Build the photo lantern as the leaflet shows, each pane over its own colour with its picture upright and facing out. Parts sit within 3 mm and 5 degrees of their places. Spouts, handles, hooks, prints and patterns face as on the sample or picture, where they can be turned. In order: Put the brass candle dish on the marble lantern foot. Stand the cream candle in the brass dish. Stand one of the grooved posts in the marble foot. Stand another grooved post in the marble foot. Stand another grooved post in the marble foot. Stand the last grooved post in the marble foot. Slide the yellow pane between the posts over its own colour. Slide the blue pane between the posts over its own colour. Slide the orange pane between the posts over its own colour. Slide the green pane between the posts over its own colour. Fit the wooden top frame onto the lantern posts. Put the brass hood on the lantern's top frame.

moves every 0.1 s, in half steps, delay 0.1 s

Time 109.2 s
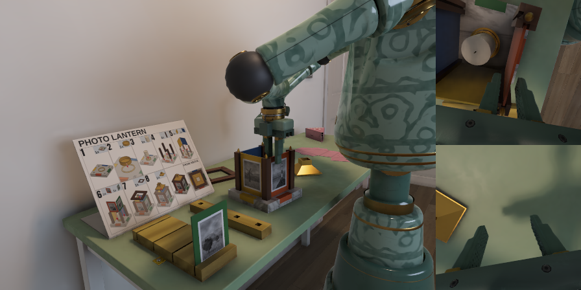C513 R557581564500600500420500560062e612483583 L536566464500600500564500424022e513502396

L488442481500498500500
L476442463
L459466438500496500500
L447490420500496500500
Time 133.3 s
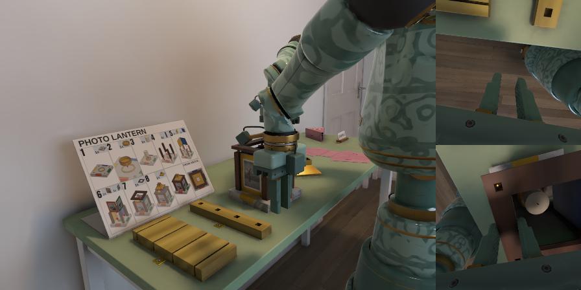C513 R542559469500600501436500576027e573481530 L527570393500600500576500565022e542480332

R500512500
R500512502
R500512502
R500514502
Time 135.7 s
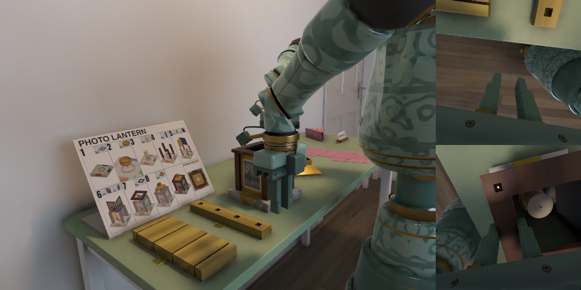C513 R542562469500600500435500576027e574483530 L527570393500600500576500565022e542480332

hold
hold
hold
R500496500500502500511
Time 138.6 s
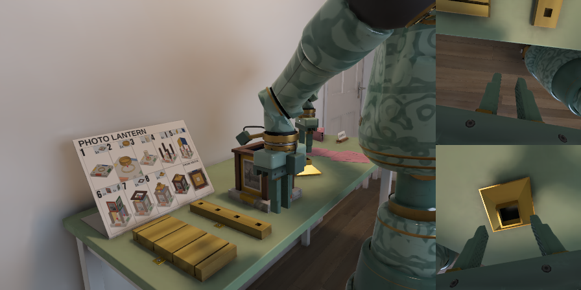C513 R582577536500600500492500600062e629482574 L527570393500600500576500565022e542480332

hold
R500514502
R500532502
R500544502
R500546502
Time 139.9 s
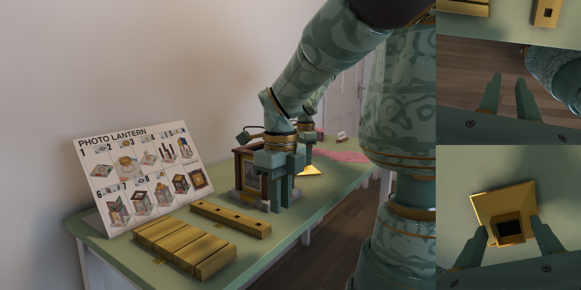C513 R582590536500600500492500600062e626489571 L527570393500600500576500565022e542480332

R500500500500500500460
R500500500500500500461
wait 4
R502474500
R502446500e511468511
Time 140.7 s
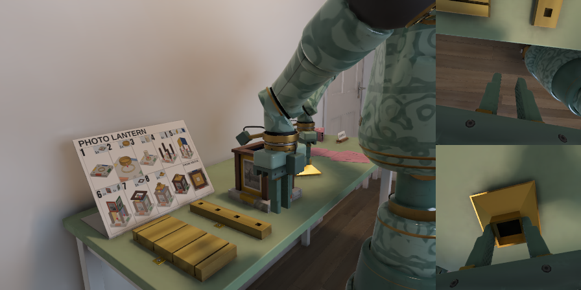C513 R582590536500600500492500600039e626489571 L527570393500600500576500565022e542480332

R500420500e518450516
R502402500
R502392500
R500390498
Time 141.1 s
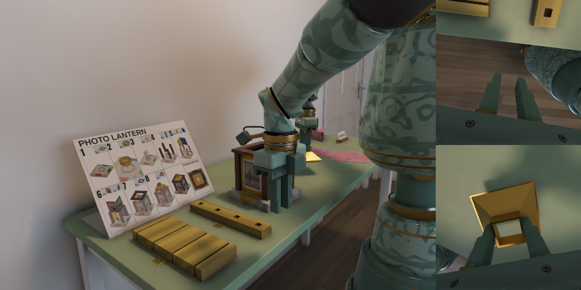C513 R582573536500600500492500600039e630480574 L527570393500600500576500565022e542480332

R493394491500498498500
R482404480500494498500
R459438454500486500500
R438470431500476500500
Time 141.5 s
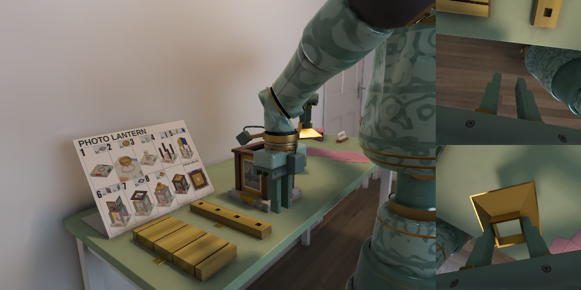C513 R580551534500600500490500600039e633470576 L527570393500600500576500565022e542480332

R426484420500474500500
R426486418500474500500
R428488418500474500500
R428488420498474502500
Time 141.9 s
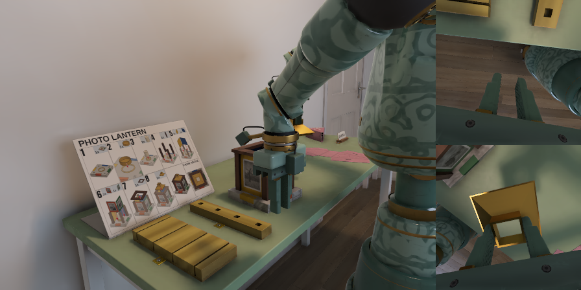C513 R565546518501600501472500596039e610468569 L527570393500600500576500565022e542480332

R426488420498476502500
R426488420500476502500
R426488420500474502500
R428488420498474500500
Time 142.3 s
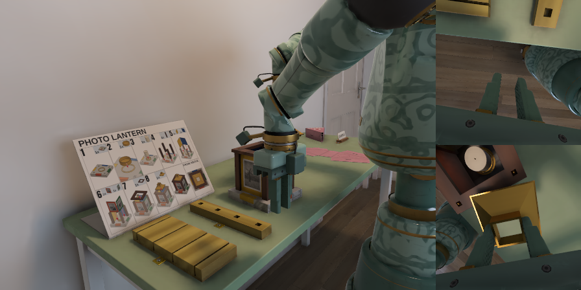C513 R549544500500600501454500589039e590468555 L527570393500600500576500565022e542480332

R431488423498476500500
R436492433500478502500
R459504456500484502500
R484516482498492502500
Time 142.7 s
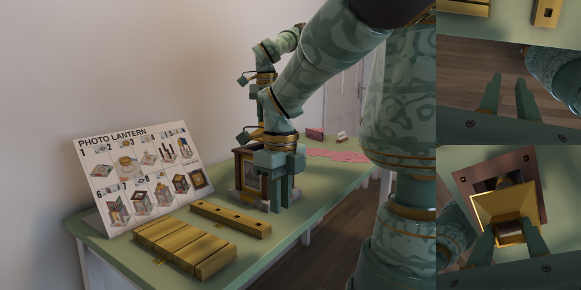C513 R534542483501600500438500579039e576469538 L527570393500600500576500565022e542480332

R496514498
R500504502
hold
hold
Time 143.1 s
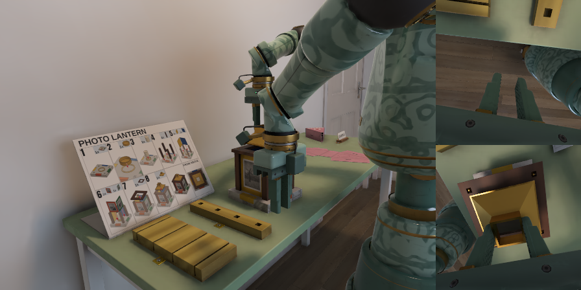C513 R532545480500600500435500576039e575472536 L527570393500600500576500565022e542480332

hold
hold
R500502500
R500506500500498500500
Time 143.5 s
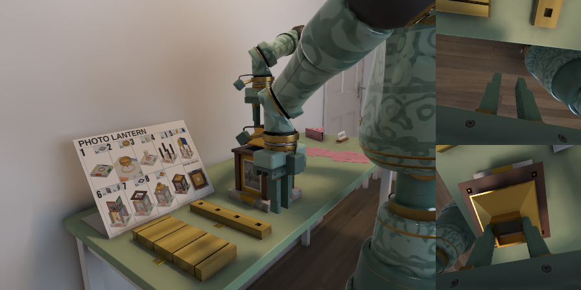C513 R532545480500600500435500576039e575472536 L527570393500600500576500565022e542480332

R500508500
R500508500
R500508500
R500508500
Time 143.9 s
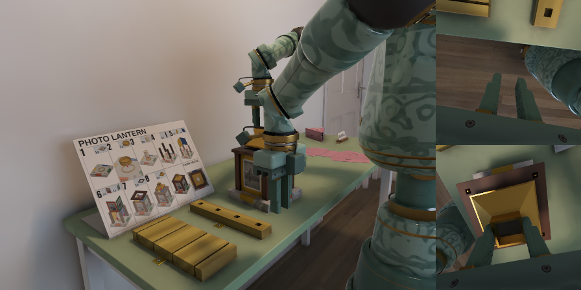C513 R532547480500600500435500576039e575473536 L527570393500600500576500565022e542480332

R500508500
R502508500
R502508500
R502508500
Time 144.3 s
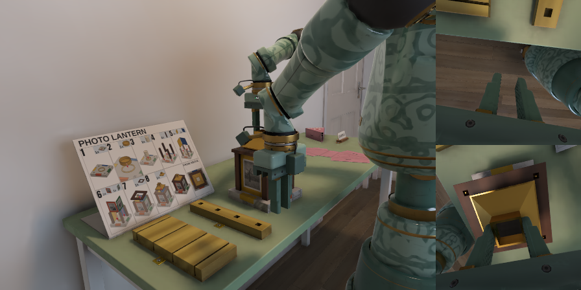C513 R532549480500600500435500576039e575475535 L527570393500600500576500565022e542480332

R500508500
R500508500
R500510500
R500516500
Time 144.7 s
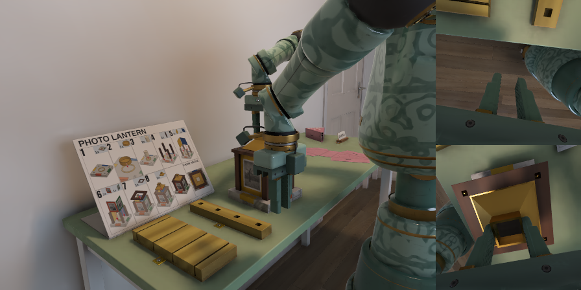C513 R532550480500600500435500576039e575476535 L527570393500600500576500565022e542480332

R502520502
R500500502
hold
hold
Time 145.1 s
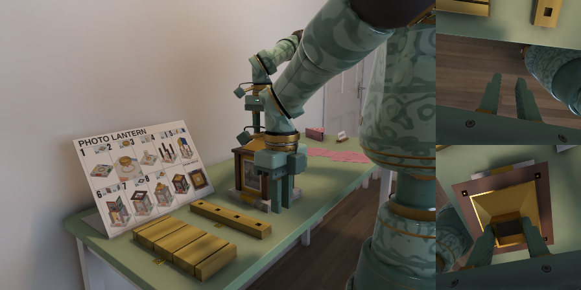C513 R532550480500600500435500576039e575476535 L527570393500600500576500565022e542480332

hold
hold
hold
R504498500
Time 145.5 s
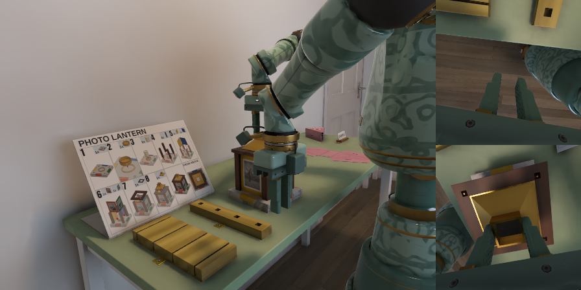C513 R532550480500600500435500576039e575476535 L527570393500600500576500565022e542480332

hold
hold
R502500500500500500515
hold
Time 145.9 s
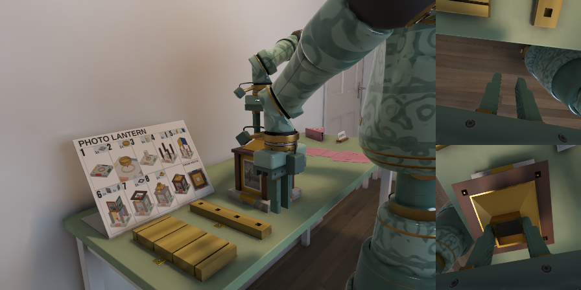C513 R532550480500600500435500576042e575476535 L527570393500600500576500565022e542480332

hold
hold
R500496500
R500478500
R502458500502500500504
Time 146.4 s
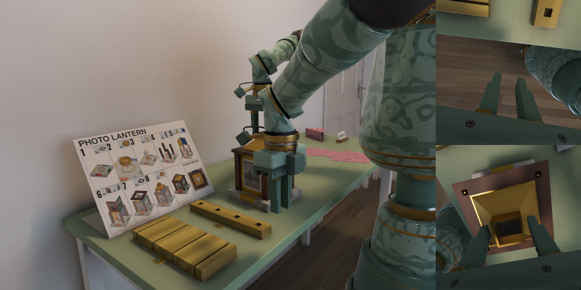C513 R532550480500600500435500576054e575476535 L527570393500600500576500565022e542480332

R512442501502504500500
R527432503500510500517
R551440510500522500500
R576456513500534498516
